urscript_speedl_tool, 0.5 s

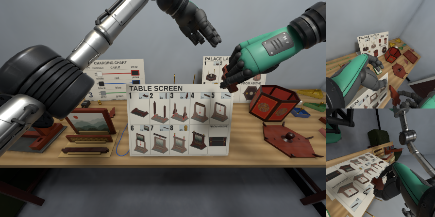R 192 150 298, -11 82 56, -94 10 -32, 26, tips 15 18 125, 15 73 125, 6 45 63, -10 43 56, -22 42 51. L 164 66 418, 65 62 -44, -42 -19 -89, 33, tips 15 -23 124, 24 -71 125, 6 -70 125, -10 -40 66, -22 -39 59. Base. Head 0 30. Camera 1276, 0 63 77, 100 0 0

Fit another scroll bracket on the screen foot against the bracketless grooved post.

speedl(in_tool([-0.017, -0.001, 0.003, 0.01, -0.03, -0.01]), a=5) # right
rq_move(226) # right
set_thumb([0.000, 0.000, 0.000]) # right
set_index([0.000, 0.000, 0.000]) # right
set_middle([0.000, 0.000, 0.000]) # right
set_ring([0.000, 0.000, 0.000]) # right
set_little([0.000, 0.000, 0.000]) # right
speedl(in_tool([0.000, 0.000, 0.000, 0.00, 0.00, 0.00]), a=5) # left
rq_move(166) # left
set_thumb([0.000, 0.000, 0.000]) # left
set_index([0.000, 0.000, 0.000]) # left
set_middle([0.000, 0.000, 0.000]) # left
set_ring([0.000, 0.000, 0.000]) # left
set_little([0.000, 0.000, 0.000]) # left
set_base([0.000, 0.000, 0.000])
set_head([0.00, 0.00])
